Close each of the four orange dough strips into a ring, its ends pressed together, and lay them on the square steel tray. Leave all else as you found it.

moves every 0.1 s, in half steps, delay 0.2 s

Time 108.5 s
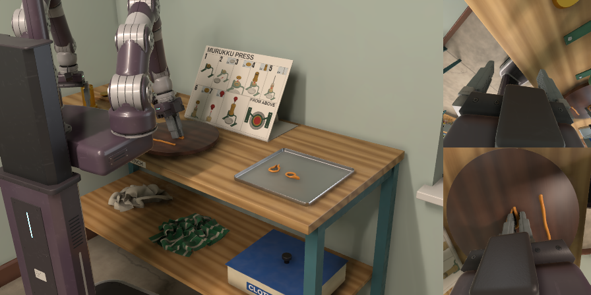C524 R456678675524595479436500424013e439562656 L355661717500600501600500506094e354545681

hold
R501498498
R501494498
R503488499
R502482501
R504476501
R507470505
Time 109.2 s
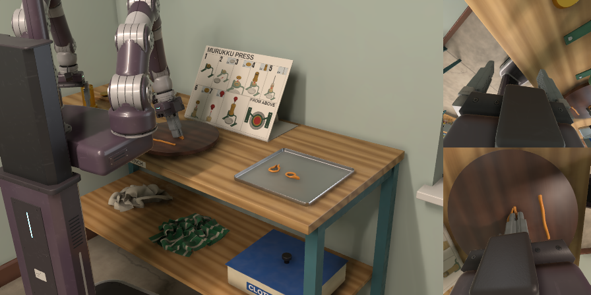C524 R456677675524595480436500424004e439561655 L355661717500600501600500506094e354545681

R510464508
R511460511
R511460511
R509466505
R504474501
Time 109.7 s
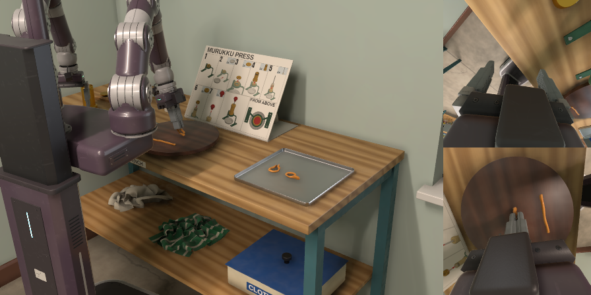C524 R458669677524595480436500424004e440556651 L355661717500600501600500506094e354545681

R503486499
hold
hold
hold
hold
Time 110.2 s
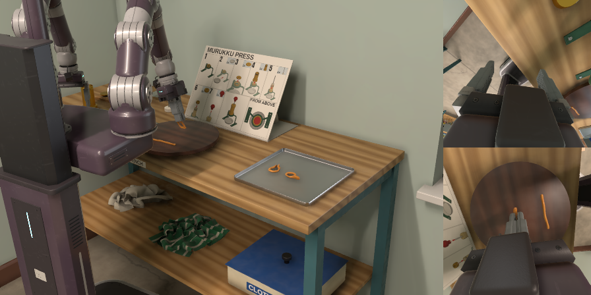C524 R459664678524595480435500424004e440553649 L355661717500600501600500506094e354545681

hold
hold
hold
hold
hold
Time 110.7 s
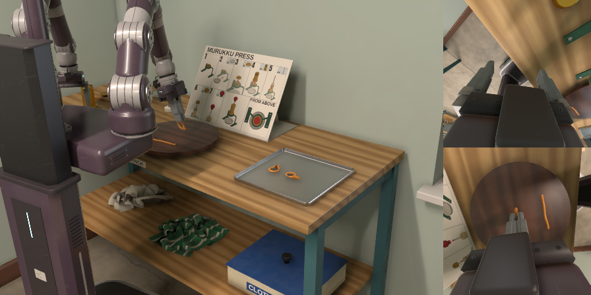C524 R459664678524595480435500424004e440553649 L355661717500600501600500506094e354545681

hold
hold
hold
hold
R505496491500502500500
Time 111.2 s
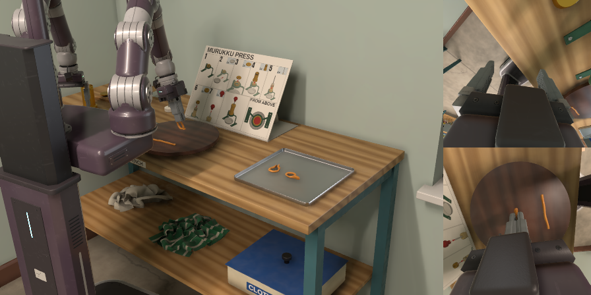C524 R459664678524595480435500424004e440553649 L355661717500600501600500506094e354545681

R513494482500506500500
R527490468500512500500
R542486452500518500500
R558482432500526500500
R568482417500532500500
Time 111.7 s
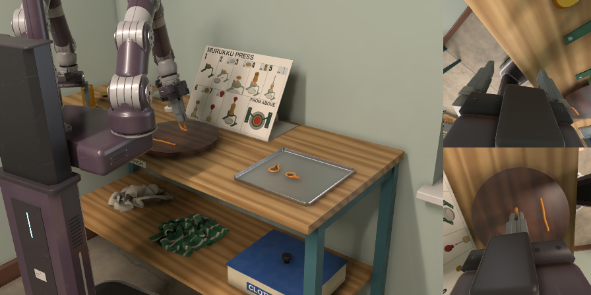C524 R462663675523595479432500426004e442552647 L355661717500600501600500506094e354545681

R576486407498540499500
R580488404498544499500
R583490401498546499500
R583492401499546497500
R583496401499548497500
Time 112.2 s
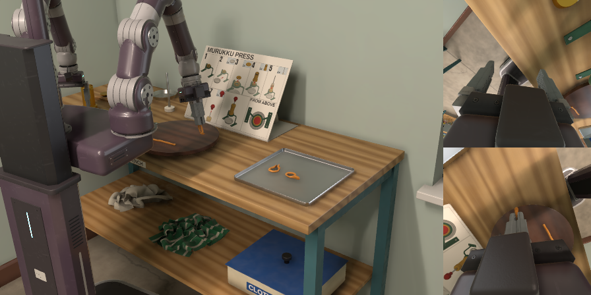C524 R479660655515595473413499450004e454547636 L355661717500600501600499506094e354545681

R582498403499548497500
R583502401498546499500
R583504401498544499500
R583508401498542499500
R582512403499540497500
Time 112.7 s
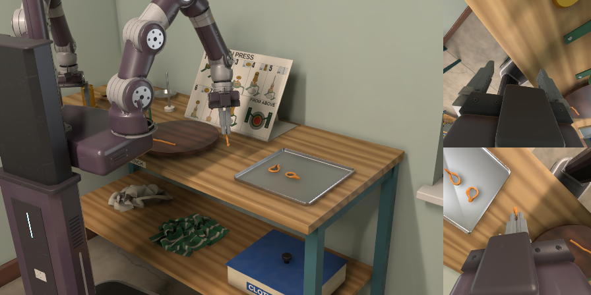C524 R501659630502595469401499490004e470546623 L355661717500600501600499506094e354545681

R582516403497536497500
R582520403497534497500
R580526409499530497500
R573530417498526499500
R561532431498520499500
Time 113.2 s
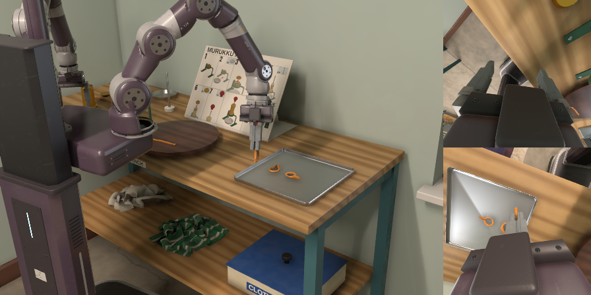C524 R520662608492595470402499522004e487553610 L355661717500600501600500506094e354545681

R543532448499514497500
R528524466499508497500
R516516480499504497500
R507508492
hold
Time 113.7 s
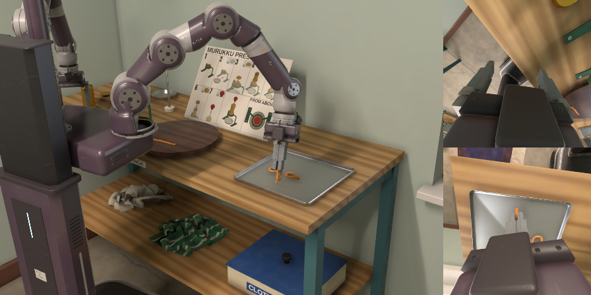C524 R536671590486595472409499541004e498564601 L355661717500600501600500506094e354545681

R498498499
hold
hold
hold
hold
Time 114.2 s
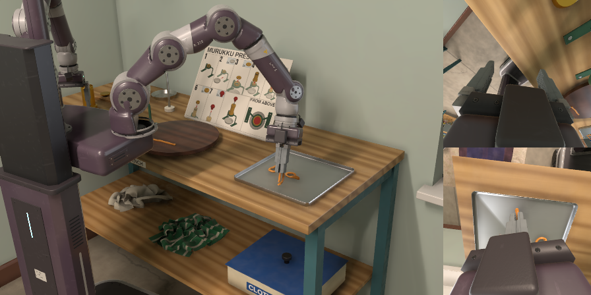C524 R537672589487595471409500541004e499565601 L355661717500600501600500506094e354545681

R496496500
hold
hold
hold
hold
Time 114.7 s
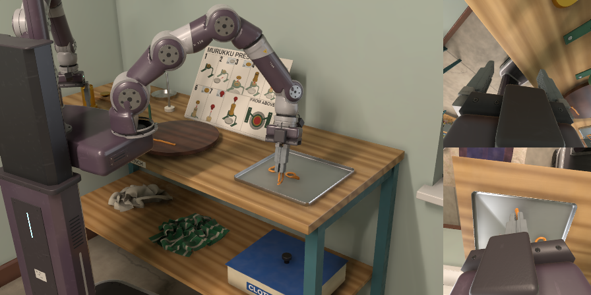C524 R537672589487595471409500541004e499565601 L355661717500600501600500506094e354545681

hold
hold
hold
hold
hold
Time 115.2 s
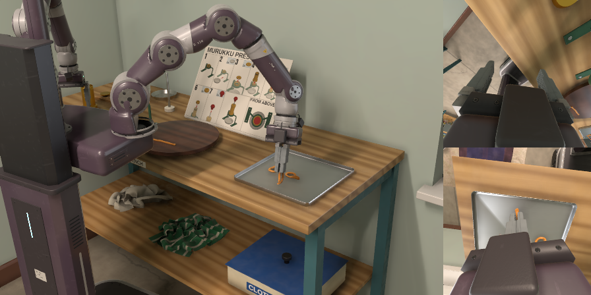C524 R537672589487595471409500541004e499565601 L355661717500600501600500506094e354545681

hold
hold
hold
hold
hold
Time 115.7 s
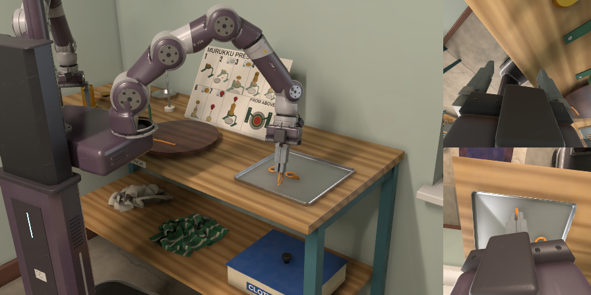C524 R537672589487595471409500541004e499565601 L355661717500600501600500506094e354545681

hold
hold
hold
R498516499
R496532500
R491532501
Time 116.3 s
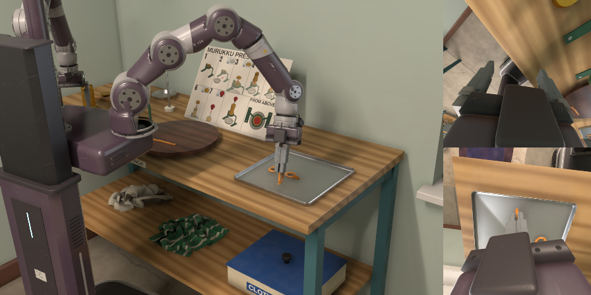C524 R537672589487595471409500541004e499565601 L355661717500600501600500506094e354545681

R486524503
R483518506
R483516506
R485514505
R488512504
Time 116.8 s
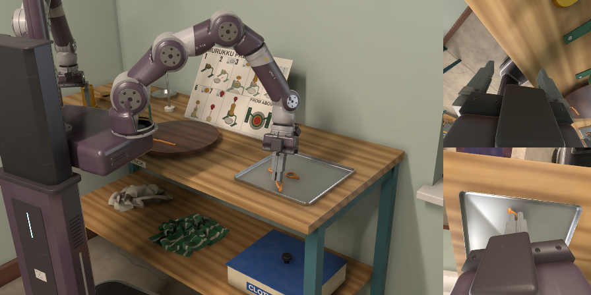C524 R534680590487595471409500541004e501569602 L355661717500600501600500506094e354545681

R493510502
R496508500500502500506
hold
hold
hold
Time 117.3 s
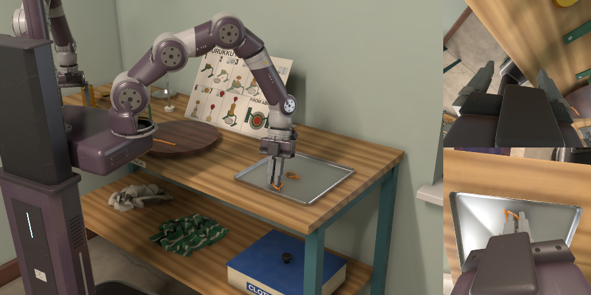C524 R532683591487595471409500542010e501571603 L355661717500600501600500506094e354545681

R496488500
R493474502500498500500
R483454511501492498500
R472440523501482498500
R459438535503458499500
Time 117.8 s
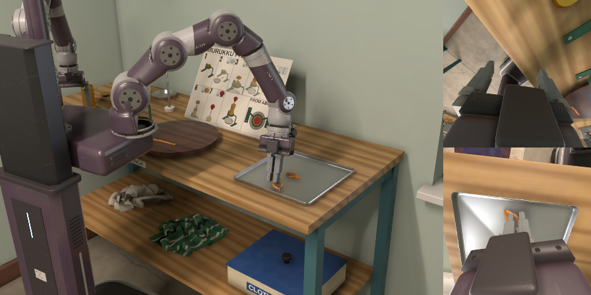C524 R532680591487595471409500541010e500569603 L355661717500600501600500506094e354545681

R450448541504436500524
R447460544506424500500e442438523 Le501500498
R445468548507422503500
R445474549507420503500
R444478551506420502500
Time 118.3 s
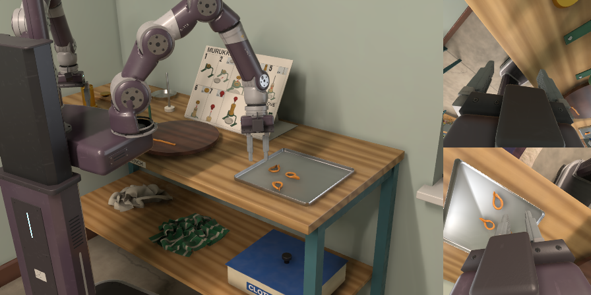C524 R521667601502596472400501494034e487553608 L355661717500600501600500506094e354545680

R442482551505420504500
R442486551506420507500
R442488551506420507500
R445490549504420506500
R443494549504420506500
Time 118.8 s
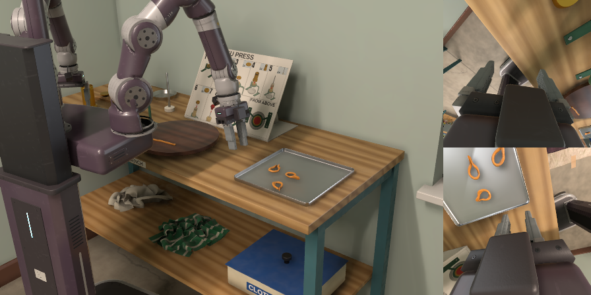C524 R506662614516597484429500430034e472543611 L355661717500600501600500506094e354545681

R443496547504420506500e463488503
R443496547502418507500e463492503
R443496547502420507500e468494505 Le499498502
R446498546500420506500e476494508
R444500545500420506500e480498512
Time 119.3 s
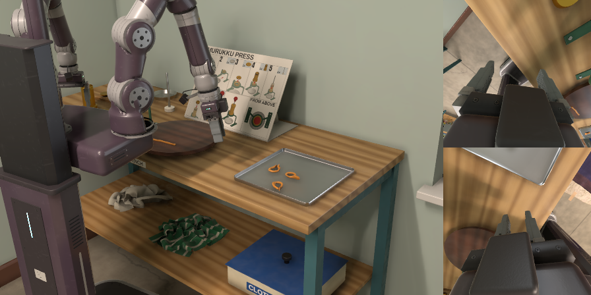C524 R492660627518598498493499400034e461539612 L355661717500600501600500506094e354546680

R445502543500420506500e483498515
R445502543498420506500e485498516
R446504541498420506500e483502515
R444504541498420506500
R444504541496420505500
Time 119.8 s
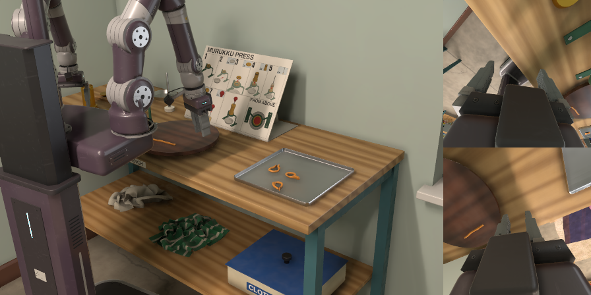C524 R479660638511599507560499420034e455538615 L355661717500600501600500506094e354545680

R445504543494420504500
R445504543494418504500
R444504541497418503500
R444506541497418503500
R446508539495420502500
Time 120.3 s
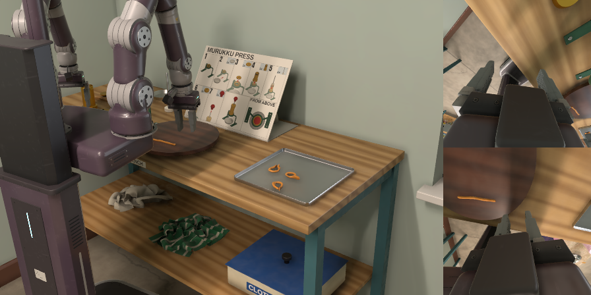C524 R465661649502600507598499479034e450539621 L355661717500600501600500506094e354546680

R446508541496420500500
R446510539496420500500
R446512541496420499500
R446514541496422499500
R448514540498434499500
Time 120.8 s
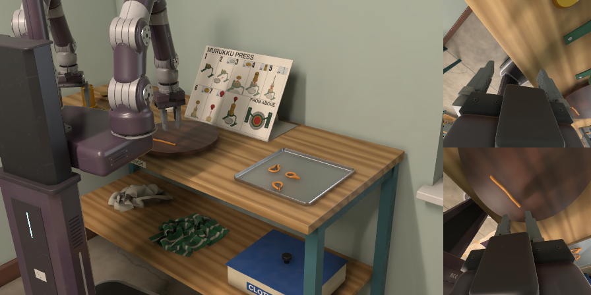C524 R453663658499600503591500542034e445542629 L355661717500600501600500506094e354546680

R451516537498448499500
R461514530500466500500
R473510520502484501500
R486506509502494501500
hold
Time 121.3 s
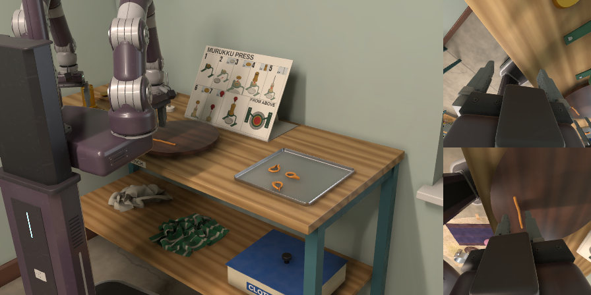C524 R439667669500600499557501582034e438547638 L355661717500600501600500506094e354546680

hold
hold
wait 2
R503498497
hold
hold
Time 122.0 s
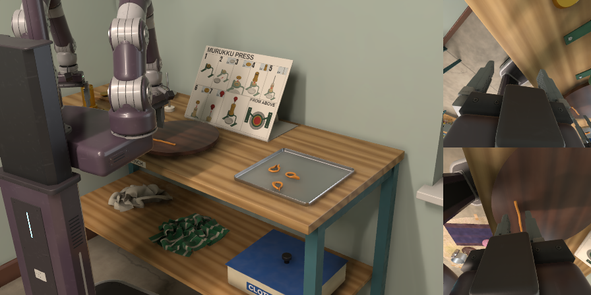C524 R438668670500600500556500583034e437548639 L355661717500600501600500506094e354546680

hold
R481520510500502500486
R465540519500504500500
R466548517500504500500
R479540509
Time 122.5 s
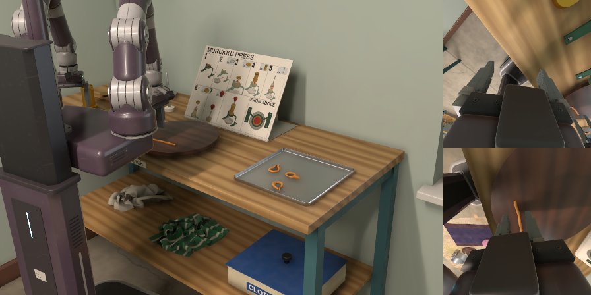C524 R438669670500600500556500583026e436549640 L355661717500600501600500506094e354546680

R492528503502502501500
R498516499
R501506498
hold
hold
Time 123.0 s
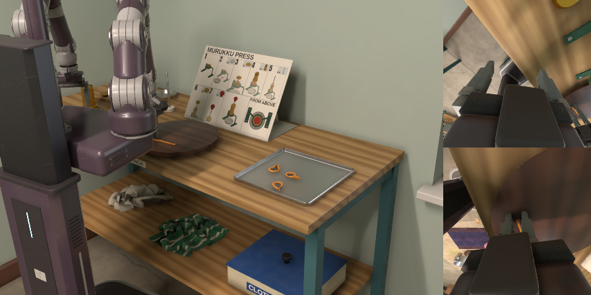C524 R433679673500600500558500581020e433556648 L355661717500600501600500506094e354546680

hold
R500500496500500500487
hold
hold
R501498498
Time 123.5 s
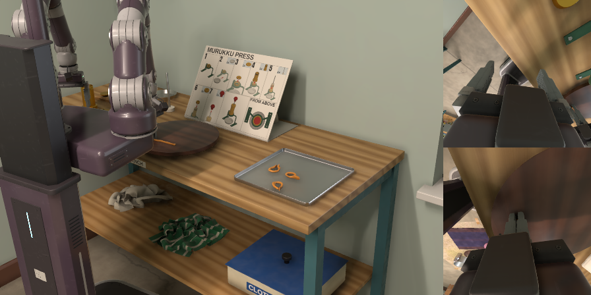C524 R433679673500600500558500581006e433556648 L355661717500600501600500506094e354546680

R502498501500516500500
R506498502500542500500
R507498503500564500500
R509498504500572500500
R513498505500574500500
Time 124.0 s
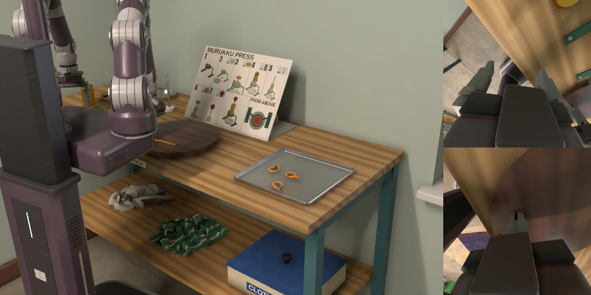C524 R433679674500600500573500569004e433556648 L355661717500600501600500506094e354546680

R515498506502572501500
R515498506502572501500
R518500505500572500500
R521500502500572500500
R522498500500572500500
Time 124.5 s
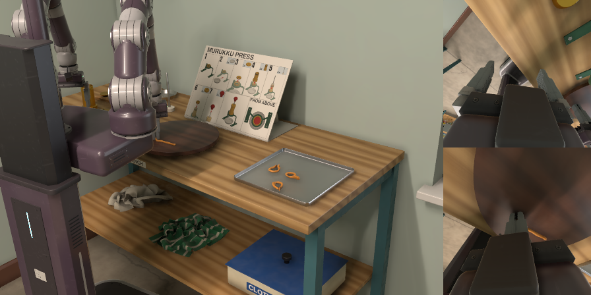C524 R436679676500600500599500510004e435557649 L355661717500600501600500506094e354546680

R522498498502572501500
R525498497502570501500
R527498496500572500500
R527498496500572500500
R527498491500572500500
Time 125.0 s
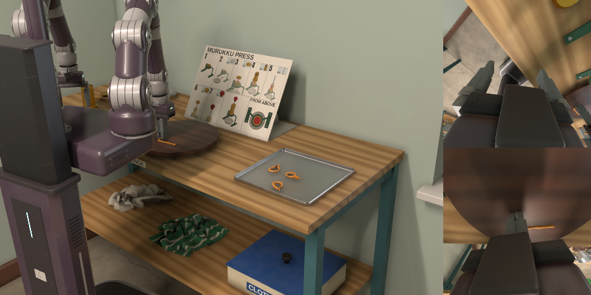C524 R442679676500600500588500453004e439557649 L355661717500600501600500506094e354546680

R528498489500572500500
R528498487500572500500
R531500486500572500500
R530500484500572500500
R529498481500570500500
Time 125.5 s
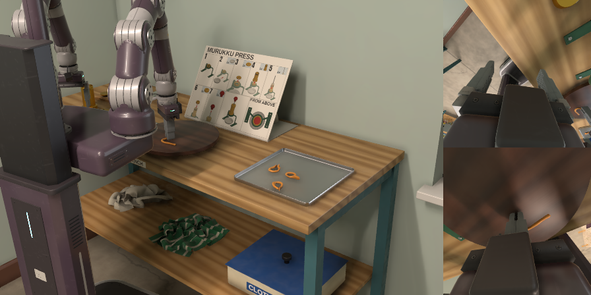C524 R450679674500600500536500407004e444557648 L355661717500600501600500506094e354546680

R528498478500572500500
R528498478500572500500
R526500476501572498500
R526498476501570498500
R521498480500554500500
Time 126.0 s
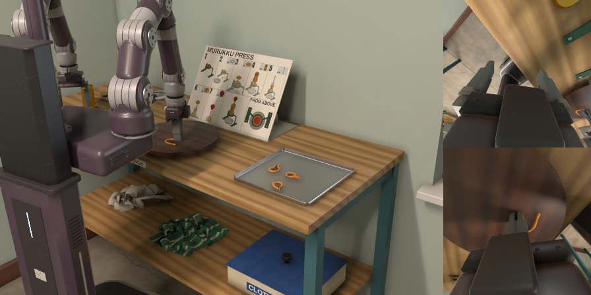C524 R457679669499600500472499404004e449557646 L355661717500600501600500506094e354546680

R516498487500526500500
R509500493500506500507
hold
R501498498
hold
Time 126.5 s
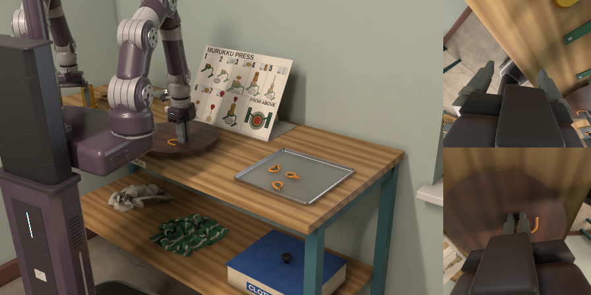C524 R461679666500600500444500417011e453556644 L355661717500600501600500506094e354546680

R501492498
R501480498
R497476490500500500540
R492484477500500500540
R488492470500500500540
R491500473500500500512
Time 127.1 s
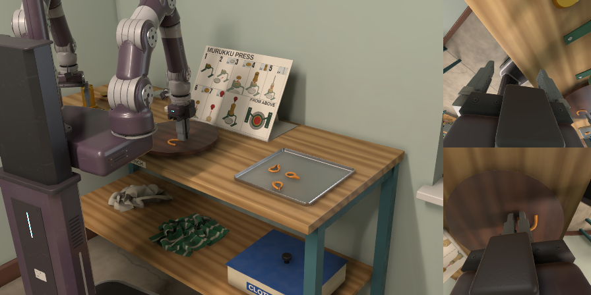C524 R461676666500600500445500417019e452554641 L355661717500600501600500506094e354546680

R494502483
hold
hold
hold
R497506501
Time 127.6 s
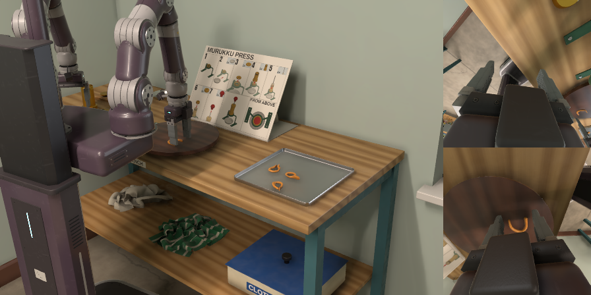C524 R459676661500600500445500417062e451552639 L355661717500600501600500506094e354546680

R496514505500498500500
R497516503
R499512502
R501506498
hold
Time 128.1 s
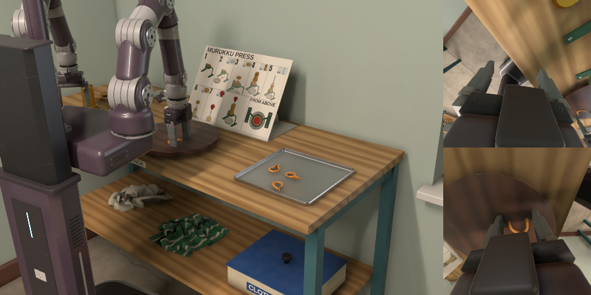C524 R459678662500600499445499416062e451554641 L355661717500600501600500506094e354546680

hold
R499498497500500500461
hold
hold
hold
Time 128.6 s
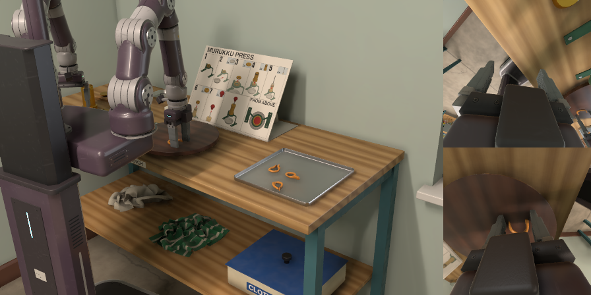C524 R459679662500600499445499416039e452555642 L355661717500600501600500506094e354546680

R501500498502500501490
R501500498502500501490
R501498498500500500495
hold
hold
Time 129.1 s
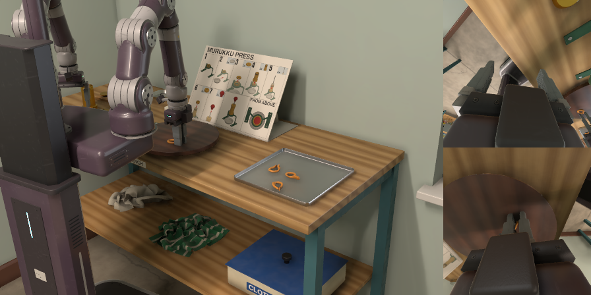C524 R459679662500600500445500416006e452555642 L355661717500600501600500506094e354546680

hold
R499484497500500496506
R496470499495500492500
R483470500489500485500
R471480504483500476500
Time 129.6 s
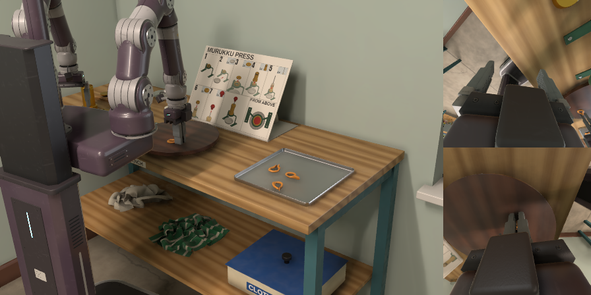C524 R459677661502600499446500416013e451554641 L355661717500600501600500506094e354546680

R465492508481500471500
R465504508481500471500
R477514504487500478500
R491522501494500489500
R501520498
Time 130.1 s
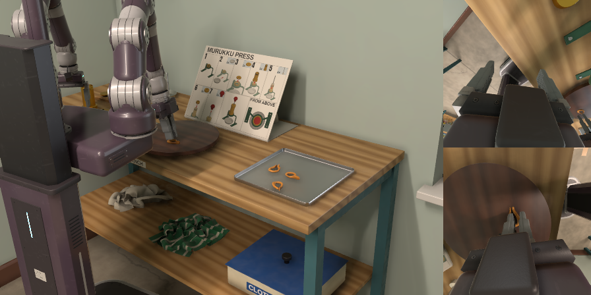C524 R451675663523596484446499416013e438555644 L355661717500600501600500506094e354546680

R501516496
hold
R499502497
hold
hold
hold
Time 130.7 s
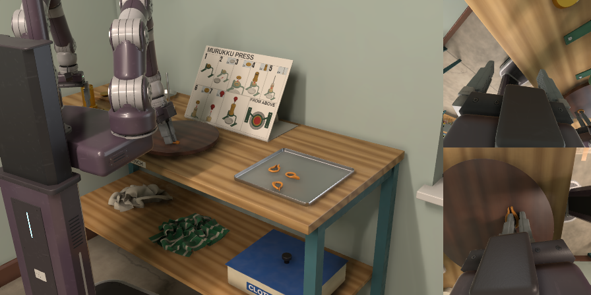C524 R451678663526595483446500416012e435559648 L355661717500600501600500506094e354546680

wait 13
R501498498
R501496498
hold
hold
R499498497501500498494
hold
R501500498500500500500
R501500498
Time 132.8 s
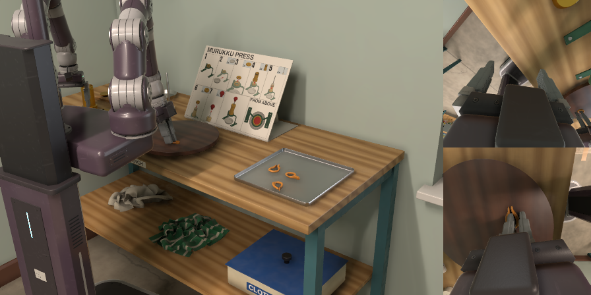C524 R451678663526595483446500416005e435559647 L355661717500600501600500506094e354546680

R501498498
R501494498
R501490498
R503482499
R504474501
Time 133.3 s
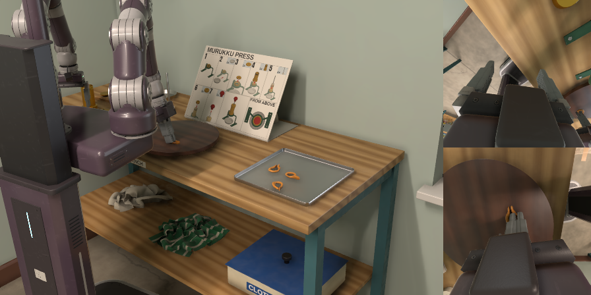C524 R451678664526595483446500416004e435559647 L355661717500600501600500506094e354546680

R504468506
R508466507
R509462510
R509460510
R506466507
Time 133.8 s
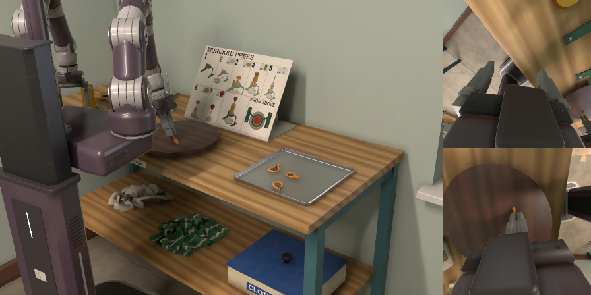C524 R452671665526595483446500416003e436554644 L355661717500600501600500506094e354546680

R505474504
hold
R501496498
hold
hold
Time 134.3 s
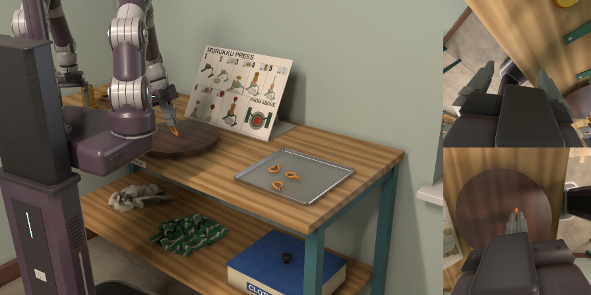C524 R453664667526595483446500416003e436550640 L355661717500600501600500506094e354546680

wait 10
R507496492500504500500
R515492484500508500500
R529488470500512500500
R542486458500520500500e527480480
R559484441500530500500e536480473
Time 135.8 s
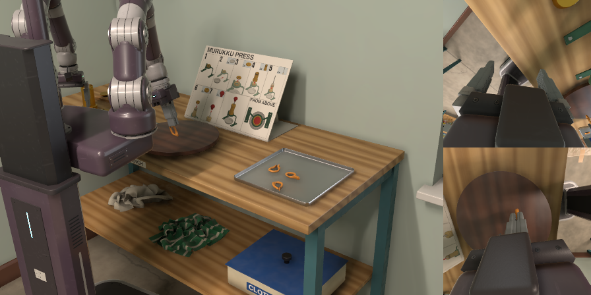C524 R454664666526595482444500417003e437550640 L355661717500600501600500506094e354546680

R571482431501536498500e545480466 Le500498500
R580486421501542498500
R582488420500544500500
R583492418498546499500
R582494420499548497500
